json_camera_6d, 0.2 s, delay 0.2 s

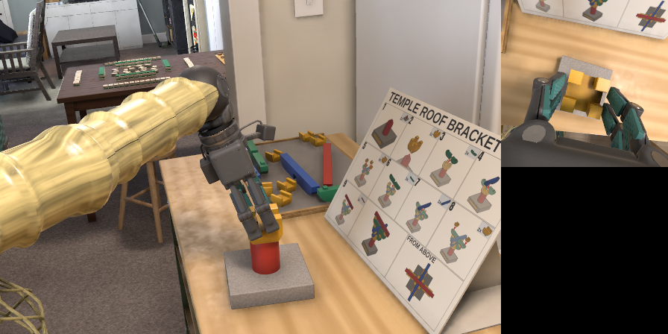R 13 82 938, 39 84 38, 12 36 -93, 70. Camera 560, -7 -92 -38
{"arm": {"position": [0.013, 0.082, 0.938], "rotation": [0.914, -0.403, -0.042, 0.117, 0.361, -0.925], "gripper": 0.070}}

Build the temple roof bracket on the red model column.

{"arm": {"position": [0.011, 0.033, 0.926], "rotation": [0.914, -0.403, -0.042, 0.116, 0.361, -0.925], "gripper": 0.056}}
